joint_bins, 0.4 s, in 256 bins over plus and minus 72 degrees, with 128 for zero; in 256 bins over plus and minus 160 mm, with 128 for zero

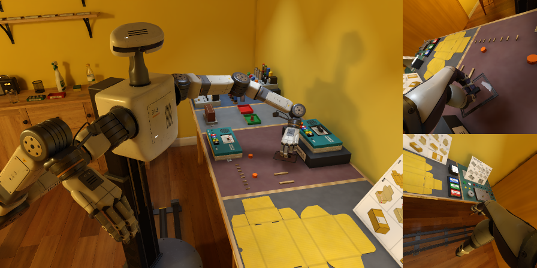R joints -50 71 95 119 93 -98 10, 327 -502 422, 0 0 -100, 100 0 0, 96, tips 15 -12 123, 21 106 124, 4 106 125, -13 107 122, -28 104 102. L joints 71 59 -98 52 -45 76 67, 518 469 63, 1 0 -100, 3 100 0, 7, tips 16 -35 124, 24 -58 125, 6 -57 125, -10 -41 57, -21 -40 52. Torso joints 751. Base. Camera 731 -831 891, -41 78 -48, 90 44 -5

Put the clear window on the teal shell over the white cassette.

128 128 128 128 128 128 128 255 128 128 128 128 128 128 128 128 128 128 128 128 128 128 128 127 151 127 158 117 135 112 0 128 128 128 128 128 128 128 128 128 128 126 127 128 127 127 128 128 128 128
